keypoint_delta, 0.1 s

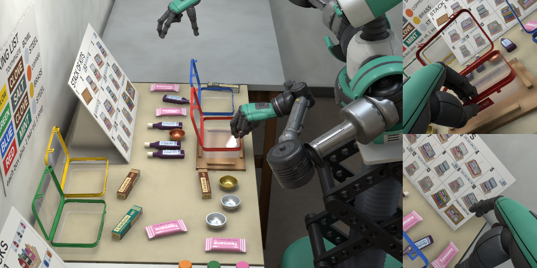R -61 839 1933, -8 100 -2, -94 -9 -33, 96, tips 15 -12 123, 23 106 124, 6 106 125, -10 40 66, -21 39 60. L 126 1013 1602, -40 92 1, 92 40 1, 0, tips 15 -40 123, 24 -53 125, 6 -53 125, -10 -43 56, -22 -41 51. Base. Camera 1075, 1 54 84, 100 -1 0

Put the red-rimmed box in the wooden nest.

R500500500t500500500i500500500r500500500l501499501 L501510501498500498499500498t503483493i497510496m499511494r500500500l500500500
